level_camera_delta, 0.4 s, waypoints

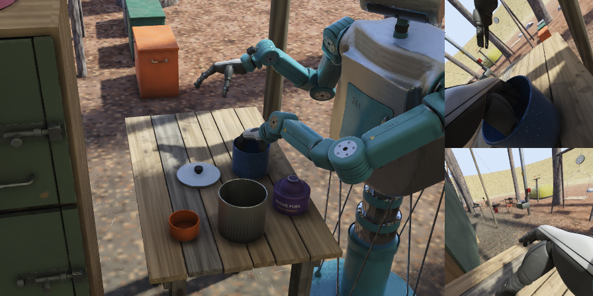R -19 782 1638, -50 62 -61, -77 0 63, 96, tips 15 -12 123, 21 106 124, 4 106 125. L 115 940 1472, -9 99 9, 69 12 -71, 72, tips 13 -2 126, 21 -97 126, 5 -81 128. Base. Camera 992, 1 53 85, 100 -2 0

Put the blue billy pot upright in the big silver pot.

Ri500500500 L500493500500500500524t504528492i500498500m498462491
